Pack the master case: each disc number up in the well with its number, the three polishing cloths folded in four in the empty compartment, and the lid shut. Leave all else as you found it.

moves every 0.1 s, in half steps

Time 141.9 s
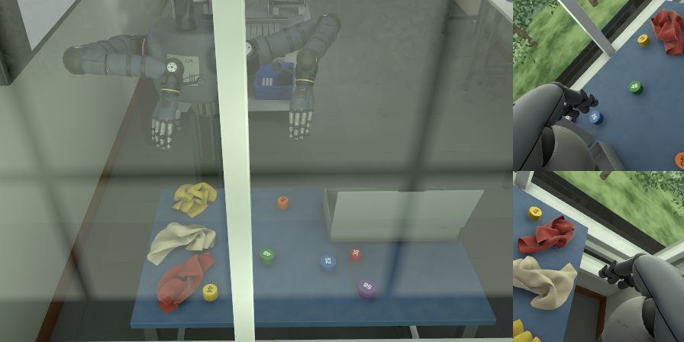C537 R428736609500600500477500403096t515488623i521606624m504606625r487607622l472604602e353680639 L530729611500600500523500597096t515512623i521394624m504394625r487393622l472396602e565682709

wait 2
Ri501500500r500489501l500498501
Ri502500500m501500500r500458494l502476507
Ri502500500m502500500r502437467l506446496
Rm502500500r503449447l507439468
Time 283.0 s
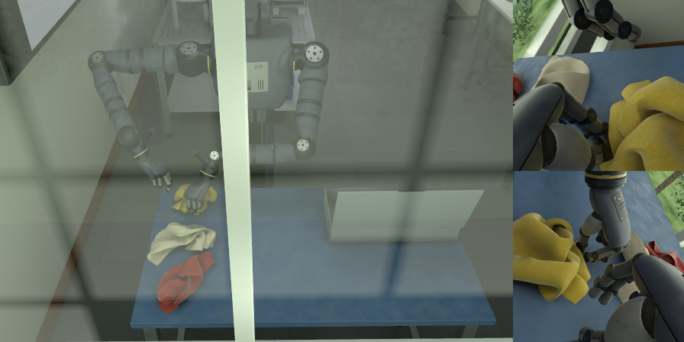C537 R410797619500600500584500446034t515522625i524571626m506571625r490540566l479539560e355706688 L440815607498600498569503573000t515464626i524451625m507450626r490460566l478461559e538760623

Lt503473490i496511495m498513493r500500497l501500497
Lt504466485i496513494m498516491
Lr500500497l501500497
Lr500500497
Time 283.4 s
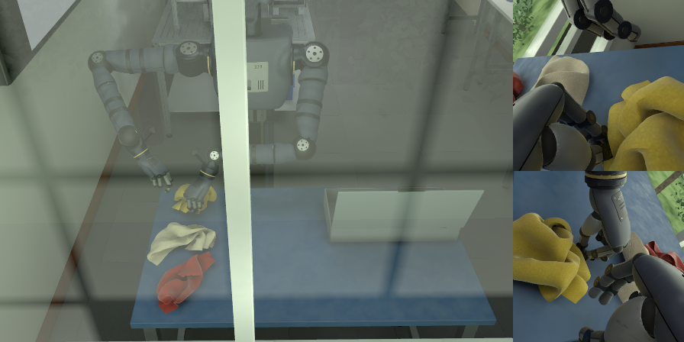C537 R410797619500600500584500446034t515522625i524571626m506571625r490540566l479539560e355706688 L440815607498600498569503573000t515464625i523453625m506454625r490460564l479461557e538760623

Li496513494r500500497l500500498
Lr500500497l500500498
L501506498l500500498
L501502498r500499497l500499498
L501496498l500499498
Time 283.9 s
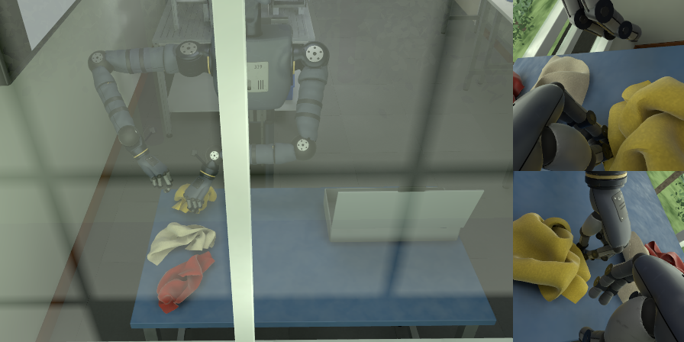C537 R410797619500600500584500446034t515522625i524571626m506571625r490540566l479539560e355706688 L440815607498600498569503573000t515463625i524453624m505455625r490460559l479460553e538760623

L503488497r500499498
L505480494r500499498l500499499
L510478493500498500500
L519478492500494500500r499499499l500499499
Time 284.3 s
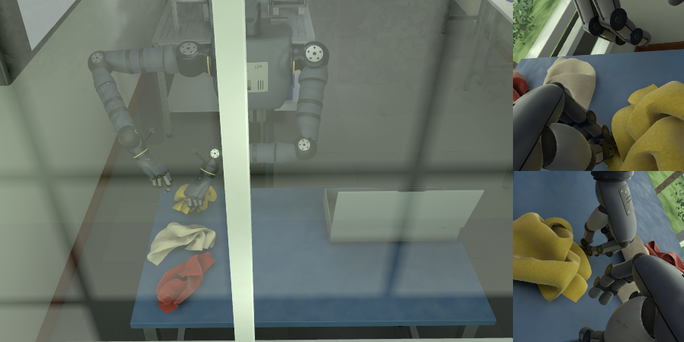C537 R409797619500600500584500446034t515522625i524571626m506571625r490540566l479539560e355706688 L440812606498600498568503573000t515463625i524453624m505455625r490459557l478459551e540758622

L528480489500492500500r499498499
L533482486502492499500
L537482485502490499500
L540482486502488499500e529490491
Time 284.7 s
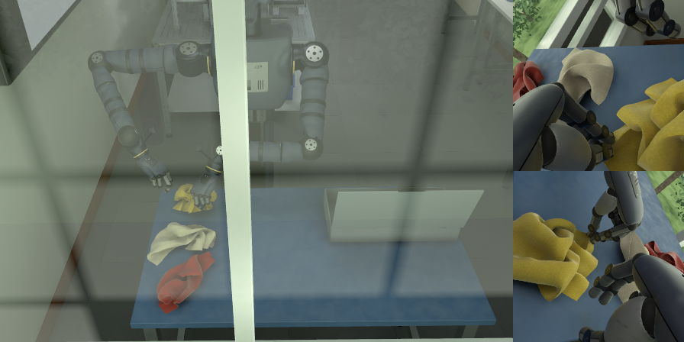C537 R409797619500600500584500446034t515522625i524571626m506571625r490540566l479539560e355706688 L446808604499600498564502577000t515463625i524453625m505455624r490457556l478458551e545758621

L540482486501488498500
L537484485501490498500
L530486489502492499500
L522490491502494499500
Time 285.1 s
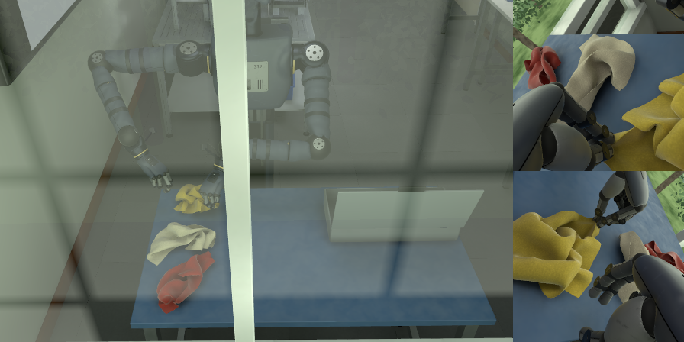C537 R410797619500600500584500446034t515522625i524571626m506571625r490540566l479539560e355706688 L455804601500600500557501582000t515463625i524453625m505455624r490457556l478458551e551756619

L511496497
L504498499
hold
hold
L500500500
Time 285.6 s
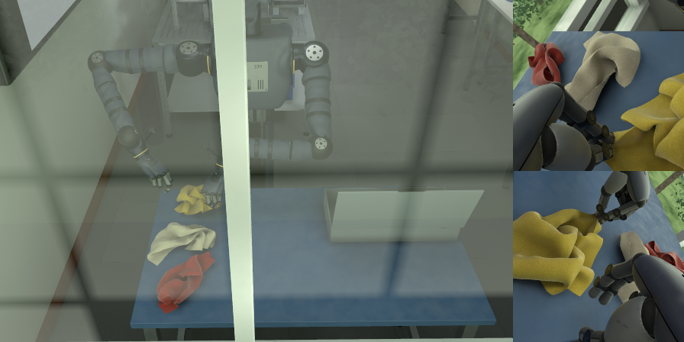C537 R409797619500600500584500446034t515522625i524571626m506571625r490540566l479539560e355706688 L457803600500600500556500583000t515463625i524453625m505455624r490457556l478458551e552756619

R504502499t500506500i500494500m500495500
R509506495500502500500
R516514491499504498500t500502500i500498500m500499500
R525520484498506499500t500507499i500496499m500497499r500500499l500500499
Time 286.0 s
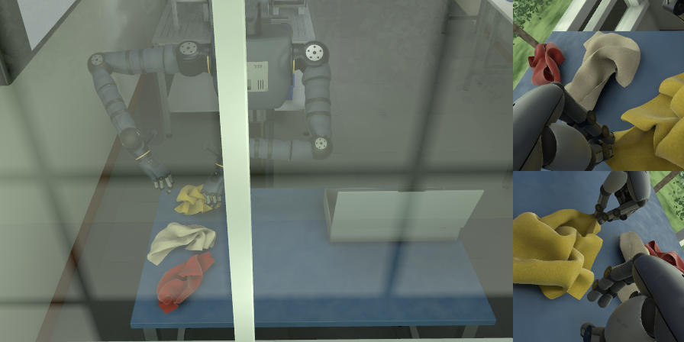C537 R412799617501600500583499445025t515527625i524566626m506568625r490540566l479539560e355707685 L457803600500600500556500583000t515463625i524453625m505455624r490457556l478458551e552756619

R530522481498508499500t500501500i500499500m500498500r499500500
R530522483499508498500m500498500r499500500
R528522483499508498500i500501500r500500501
R530522483498508499500
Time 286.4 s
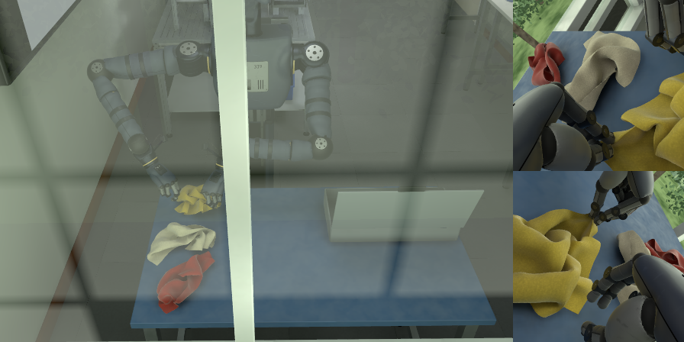C537 R418804613502600499580498440021t515528625i524565626m506565625r490540566l478539559e356710678 L457803600500600500556500583000t515463625i524453625m505455624r490457556l478458551e552756619

R528522483498508499500
R523522487
R516522489500504500500e506510471
R510522493r500500499
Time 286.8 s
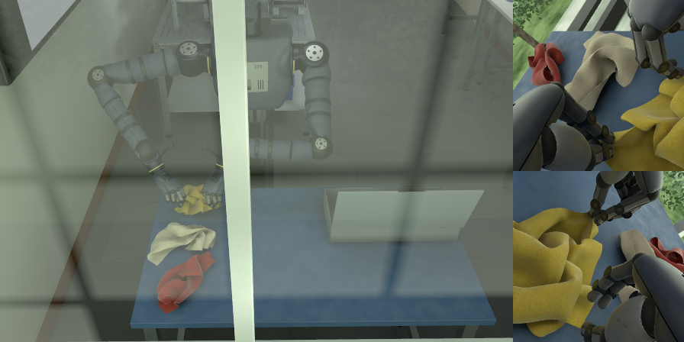C537 R423809610502600498577497437022t515528625i524565625m506565625r490540567l479539559e358714672 L457803600500600500556500583000t515463625i524453625m505455624r490457556l478458551e552756619

R507522494
R505522496
R503518497l500500501
R501514498
